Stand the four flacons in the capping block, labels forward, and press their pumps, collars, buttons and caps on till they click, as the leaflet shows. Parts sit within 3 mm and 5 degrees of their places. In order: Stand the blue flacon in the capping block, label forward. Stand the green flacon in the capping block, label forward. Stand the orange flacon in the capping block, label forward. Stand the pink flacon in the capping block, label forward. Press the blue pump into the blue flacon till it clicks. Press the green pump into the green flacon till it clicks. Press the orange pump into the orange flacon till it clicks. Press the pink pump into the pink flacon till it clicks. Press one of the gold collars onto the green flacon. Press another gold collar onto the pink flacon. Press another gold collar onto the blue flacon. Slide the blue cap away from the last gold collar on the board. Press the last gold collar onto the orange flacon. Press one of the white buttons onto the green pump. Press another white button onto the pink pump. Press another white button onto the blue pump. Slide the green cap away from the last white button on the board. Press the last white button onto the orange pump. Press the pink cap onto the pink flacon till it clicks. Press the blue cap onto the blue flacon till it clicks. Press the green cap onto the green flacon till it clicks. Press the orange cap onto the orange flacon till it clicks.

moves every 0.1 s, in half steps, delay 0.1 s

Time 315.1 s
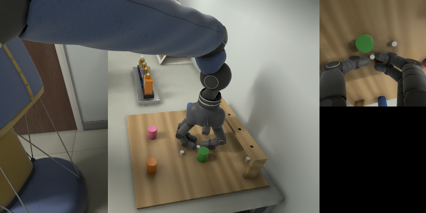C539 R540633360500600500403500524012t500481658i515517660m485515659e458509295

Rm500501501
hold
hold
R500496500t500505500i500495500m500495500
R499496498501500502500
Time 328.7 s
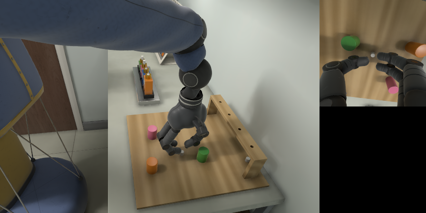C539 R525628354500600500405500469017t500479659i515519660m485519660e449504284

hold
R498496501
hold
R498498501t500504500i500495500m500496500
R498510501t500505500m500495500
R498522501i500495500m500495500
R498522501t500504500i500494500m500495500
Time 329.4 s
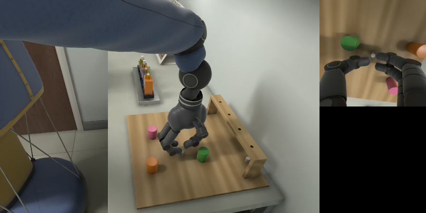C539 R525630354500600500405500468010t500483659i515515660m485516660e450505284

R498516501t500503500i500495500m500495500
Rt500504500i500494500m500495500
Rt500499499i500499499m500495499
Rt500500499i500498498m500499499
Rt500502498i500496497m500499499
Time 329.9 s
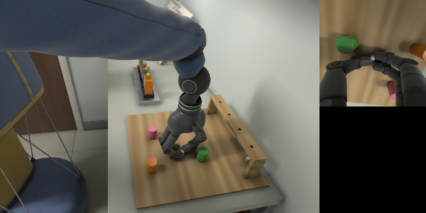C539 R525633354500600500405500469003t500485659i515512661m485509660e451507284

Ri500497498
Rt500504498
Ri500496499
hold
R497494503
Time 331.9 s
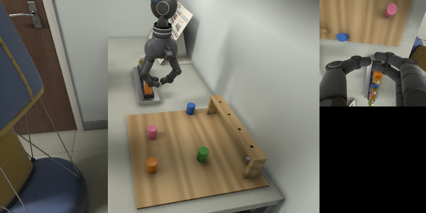C539 R505603411500600499403500477002t500485658i515512661m485509659e455490316

R464474601500504500500
R462476600500504500500
R464480598500504500500
R466496591503504500500
R471512576503504500500
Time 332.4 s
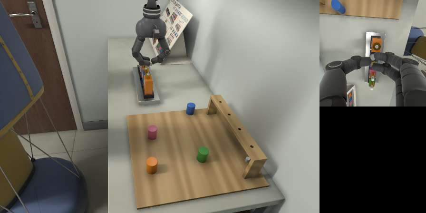C539 R496598437500600499402500481002t500485658i515512661m485509659e457487336

R481524548e513516539
R488528526500502500500e511514525
R494520511
R497510503
R498504501
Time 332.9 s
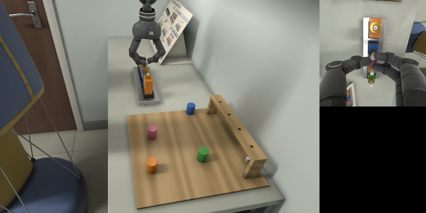C539 R493604447500600500401500483002t500485658i515512661m485509659e460490346

hold
hold
R498498501
hold
Rt500502499i500495497
hold
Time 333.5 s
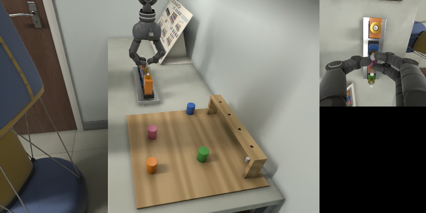C539 R493604447500600500401500483002t500485658i515512661m485509659e461490345

hold
R496502501498500504500
R496506501498500507500
R497510503
R497510503
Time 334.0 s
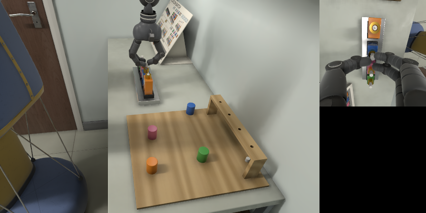C539 R492605447497600499402497483003t500485659i515512661m485509659e462491346

hold
R498500501
hold
hold
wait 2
R497500503
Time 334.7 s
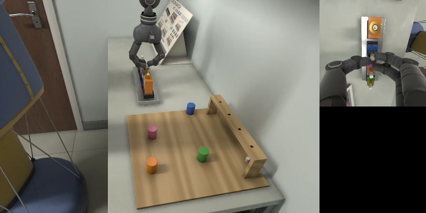C539 R492607446497600499402496483003t500485659i515512660m485509659e462492346

hold
hold
R498500501
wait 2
Rt500501500i500498499
Rt500501500i500499500
Rt500498500i500502500m500502500
Rt500497500i500503500m500503500
Rt500496500i500504500m500505500
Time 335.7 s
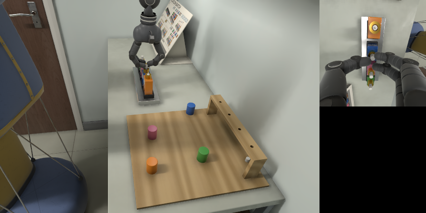C539 R492607446497600499402496483006t500484659i515513661m485510659e462492346

Rt500497500
Rt500499500m500504500
Rm500503501
R497492503t500501500
R497482503
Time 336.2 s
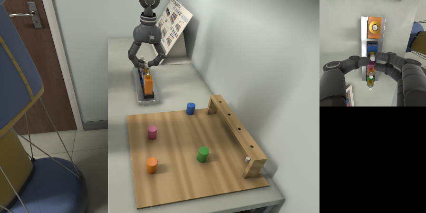C539 R492607446496600499402496483012t500481659i515516661m485515660e462493346

R498476501i500500499m500501500
R498482501500500494500
R498490501502500493500
hold
hold
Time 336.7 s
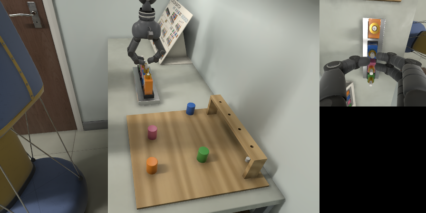C539 R492603446500600500401500483012t500482659i515516660m485516660e461490345

hold
R498498504t500505500i500495500m500495500
hold
Rt500505500m500495500
Rt500504500i500495500m500495500
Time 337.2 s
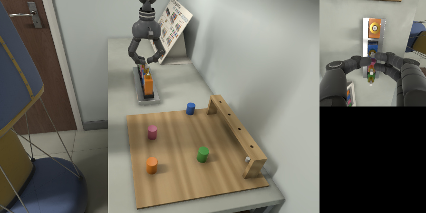C539 R492603447500600500401500483004t500486659i515512660m485512660e461490345

Rt500504500i500495500m500495500
Rt500504500
R498502501t500500499i500499500m500499500
R498508501t500502498i500498499m500498499
R497512503t500504497i500496498m500496498
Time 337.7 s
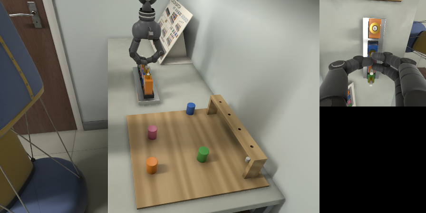C539 R492603446500600500401500483000t500490658i515507660m485508660e461490345

R497514503t500505497m500495497
R497518503499498498500t500504498i500497499m500496498
R498526501
R498528501
hold
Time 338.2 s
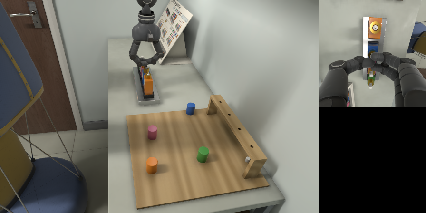C539 R492606447500600500402500482000t500493654i515505656m485505658e462492345

R498526501
hold
hold
R498516501
R498510501
R497504503
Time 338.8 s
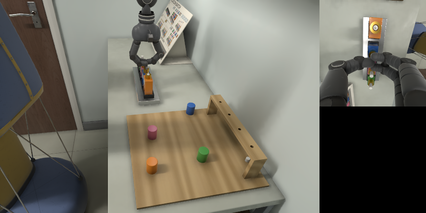C539 R493606447501600499402500482000t500493654i515505655m485505658e462492346

R496496501
R497478503
R497460503500500500500e484476500
R497452503t500503499e480468504
R497458503e477464510
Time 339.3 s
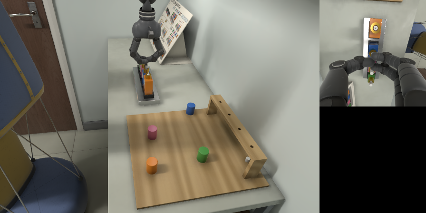C539 R493602447500600499402500482000t500493656i515505658m485505659e460489346

R500484503499500498500i500497499e481472512
R500508503e492488512
R500512503e498498507
Rt500502500i500499500m500498499
Rt500499501i500501501m500500501
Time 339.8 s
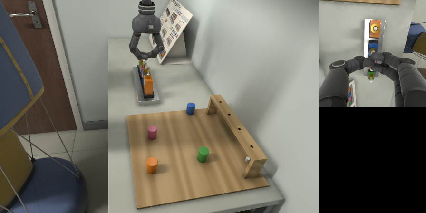C539 R493598447501600499402501482000t500493656i515505659m485505659e455482348

hold
hold
Rt500498502i500501502m500501501
Rt500485512i500512510m500511508
Rt500461523i500540522m500545521
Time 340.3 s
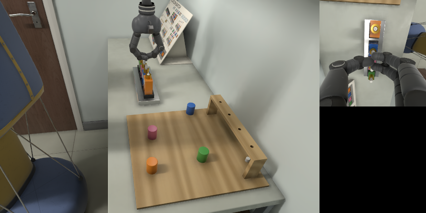C539 R493598447501600499402501482000t500491658i515507661m485506661e455482348

Rt500433520i500564520m500572519
Rt500432507i500564509m500564511
Rt500456498i500543499m500545497
Rt500481496i500522496m500521495
Rt500493498i500514497
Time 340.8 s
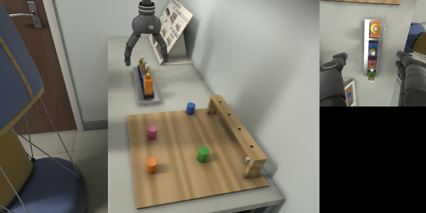C539 R493598447501600499402501482145t500414679i515580681m485583681e455482348

Rt500497499
R499496498t500504498i500496498m500494499
R504486489t500510499i500489499m500489499
R512480474t500510499i500490499m500489499
R523486453t500510500i500490500m500489500
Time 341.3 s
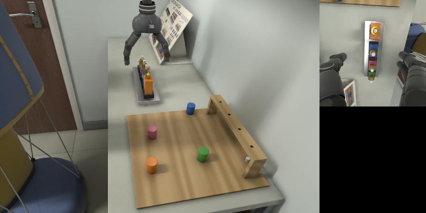C539 R494597445501600499402501482140t500418677i515580678m485581678e455482347

R532496437t500508500i500488500m500488500
R536504429t500506500i500488500m500487500
R537508427t500505500i500489500m500488500
R537510427t500506500i500489500m500488500e499508450
R535512427t500507500i500488500m500488500e497506454
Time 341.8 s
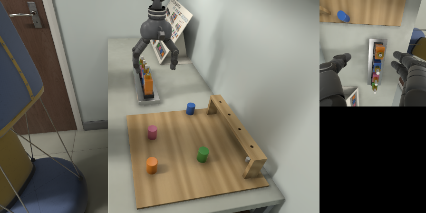C539 R503597427501600499402500482113t500428677i515565678m485563678e454482333

R535512427500500500500t500508500i500488500m500488500e499510453
R537512427t500509500i500488500m500488500e499512453
R537512427t500509500i500488500m500488500
R536512429t500509500i500488500m500488500
R536512429t500509500i500488500m500488500
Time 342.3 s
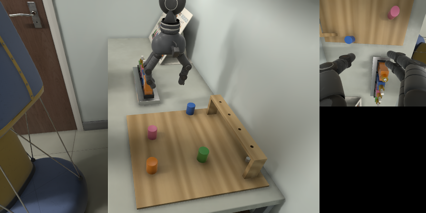C539 R514602404500600500402500482080t500442677i515545678m485544678e452485317

R536512429t500509500i500488500m500488500
R537512427t500511500i500495500m500495500
R536512429t500511500i500495500m500495500e496510469
R535510427t500512500i500496500e495510470
R536510429t500512500e498514470
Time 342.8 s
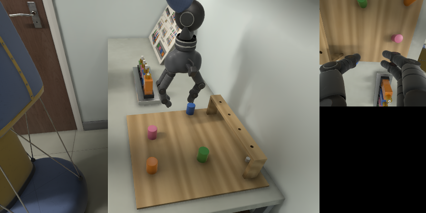C539 R523605385500600500402500482056t500456677i515535678m485534678e451488309

R537512427500500500500t500508498i500492498m500493498e499516472
R537512427t500502500i500499500m500499500
R535510427t500502500i500501500m500501500
R535510427m500503501
R534514430
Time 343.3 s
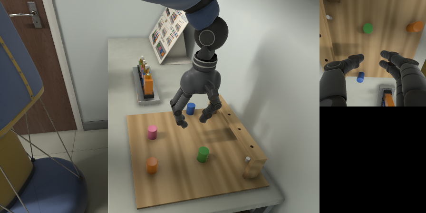C539 R534609365500600500402500482043t500465677i515531678m485531678e450491300

R532516437
R526520448
R520518462e511530482
R513516475e514536482
R507514486e514532485
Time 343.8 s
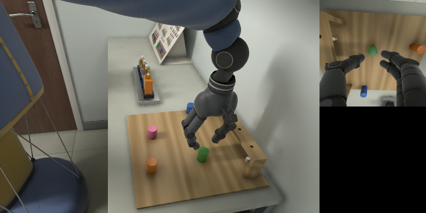C539 R541614350500600500402500482043t500466677i515532678m485532678e450496294

R500512494
R500504500
hold
R497498503
hold
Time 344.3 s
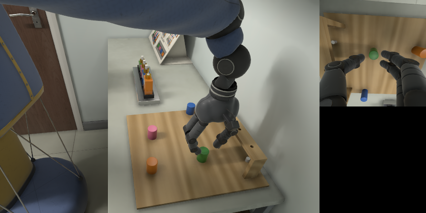C539 R542617348500600500402500482043t500466677i515532678m485532678e452500292

R498500501
hold
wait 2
R497496503
hold
R497494503
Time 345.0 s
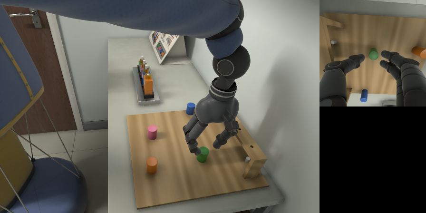C539 R542617348500600500402500482043t500466677i515532678m485532678e452500292

hold
hold
hold
R497510503t500505500i500495500m500495500
R497522503
R498530501t500505500m500495500
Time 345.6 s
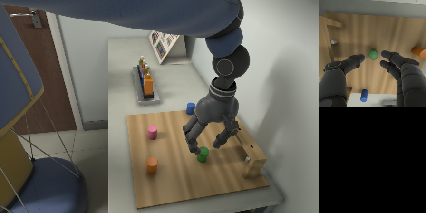C539 R542618348500600500402500482041t500467677i515531678m485531678e452500292

R498528501t500505500i500495500m500495500
R497520503t500505500i500495500m500495500
R497510503t500505500m500495500
R497504503t500505500i500495500m500495500
Rt500502500i500495500m500495500
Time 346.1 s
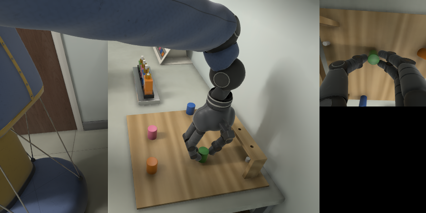C539 R542625348500600500402500482026t500475677i515524678m485523678e454504291

Rt500503499i500498499m500498499
R498498501500502500500t500509497i500495498m500495498
Rt500515494i500491496m500491496
Rt500516494i500489496m500489496
Ri500488496m500489496
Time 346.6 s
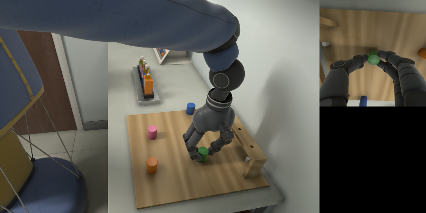C539 R541625348500600500402500483021t500478676i515522678m485521678e454505291

hold
R497496500
R492494488
R486492472501500502500
R478492460
R476496457501500502500
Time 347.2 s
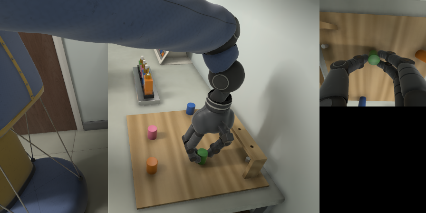C539 R540624345500600500402500483021t500478676i515522678m485521677e452504288

R476498457501500502500e479500467
R477498456501500502500
R481498463
R485502473501500502500
R492500488
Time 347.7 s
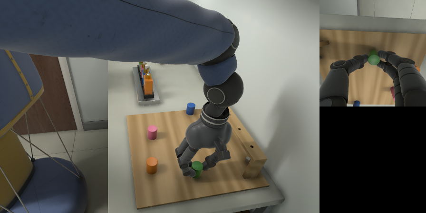C539 R534624333499600502402499483021t500478676i515522678m485521677e445504278

R496498498
hold
hold
Rt500511496i500491497m500492497
Rt500504499i500497499m500497499
Rt500499500i500501500m500501500
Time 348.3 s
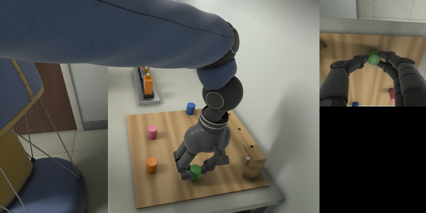C539 R533625332498600502402498483021t500478676i515522678m485521677e444504276

Rt500498500i500502500m500502500
Rt500497500i500503500m500503500
Rt500496500i500504500m500504500
Rt500491500i500509500m500509500
Ri500506500
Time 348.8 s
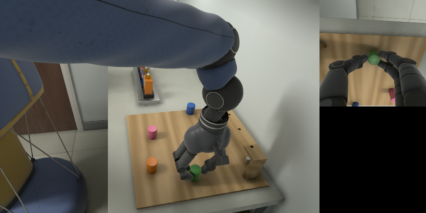C539 R533625332498600502402498483028t500474676i515525678m485524678e444504276

hold
Ri500501500
hold
hold
R498494501
R498476501
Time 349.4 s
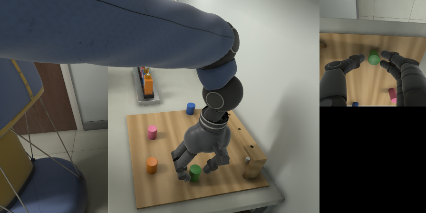C539 R533625332498600502402498483042t500467676i515531678m485532678e444504276

R498456501
R498444501
R501442502
R500460503
R498482501
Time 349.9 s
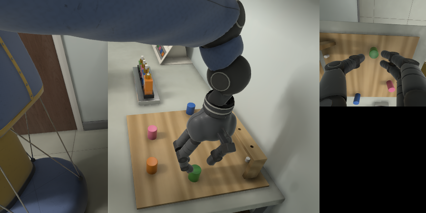C539 R534613331498600502402499483042t500467676i515531678m485532678e442499277

R498494501
hold
hold
R502484506498492494500t500508500i500492500m500492500
R509476511494484487500t500512500i500489500m500489500e490480506
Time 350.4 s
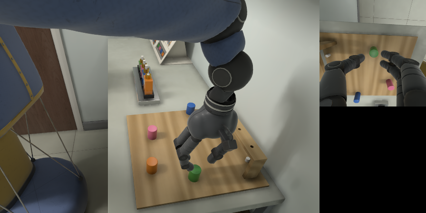C539 R534612331498600502402499482042t500467676i515531678m485532678e442498278

R514482519490472477500t500512500i500489500m500489500e489482502
R520496525485464468500t500504499i500497499m500497499e494510484
R522506526480460465500t500516494i500487496m500487496e498516483
R525514526477458464500t500502500i500498500m500499500
R525514531475458466500t500515495i500488497m500489497e509514498
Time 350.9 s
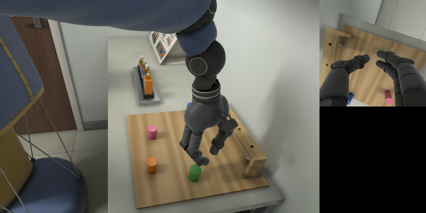C539 R540611336524597492414518452010t500484674i515517676m485517676e439496277

R523514533472460466500t500494503i500503502m500503502e518534490
R525516529470462465500m500502502e526552488
R527518527465462467500e530540503
R525520529464464468500e529518527
R525516531461466468500e533512538
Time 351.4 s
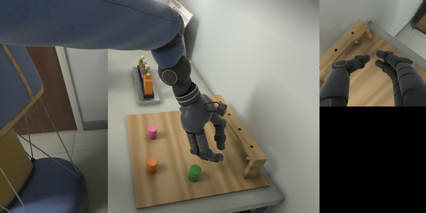C539 R549615343556581481444520420015t500481676i515518678m485518678e444503277

R522518528458470470500e543538531
R525518529456472472500e549544537
R528520526454474471500e550536554
R528520526454476471500e554554549
R528520523456480474500e551558546
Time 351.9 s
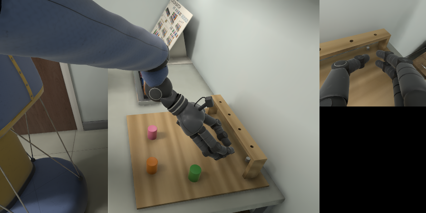C539 R557620350580553473471495405015t500480676i515518678m485518678e455509289

R529518517462486478500
R528514510470490484500
R525512507481494490500e522540516
R517506501490498495500e512544489
R509504498497500497500e506538479
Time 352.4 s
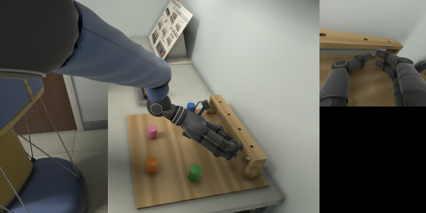C539 R565624352589534470478473406015t500480676i515518678m485518678e465519300

R503498500e502520487
Re501510492
hold
hold
R498498501
hold
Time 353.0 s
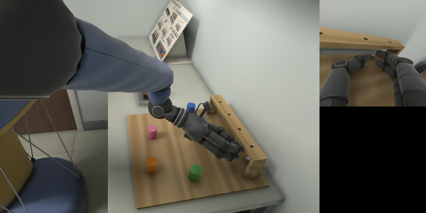C539 R566625352589533470478472406015t500480676i515518678m485518678e465523297

hold
hold
R511502498e497526476
R527506492e495542461
R536512487e496534469
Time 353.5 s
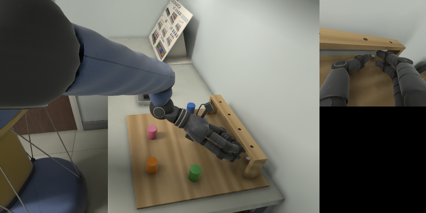C539 R568625351589533469478472406015t500480676i515518678m485518678e465525296

R536512490499498498500e498514486
R529506493e497510487
R519504497e496520480
R509502498
hold
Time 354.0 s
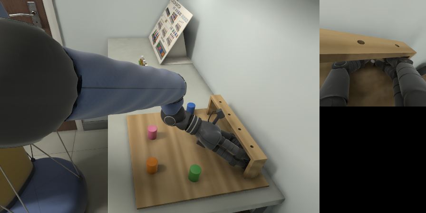C539 R576628348590532469478472407015t500480676i515518678m485518678e465532290

hold
hold
Rt500503500i500497500m500496500
Rt500504500i500496500m500495500
Rt500504500i500496500m500495500
